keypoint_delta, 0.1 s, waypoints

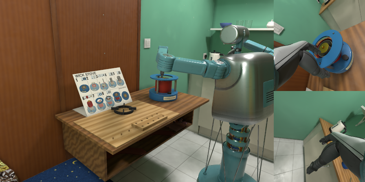R 888 255 1854, 0 100 0, -13 0 99, 96, tips 15 -12 123, 21 106 124, 4 106 125. L 202 310 1498, -6 100 4, -14 3 -99, 81, tips 15 0 125, 23 -94 127, 7 -98 125. Base. Camera 538, 0 29 96, 100 -2 0

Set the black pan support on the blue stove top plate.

R500500499500501501500500501 L447504455501499529497500476t500483500i500511498m500516500 B500500500
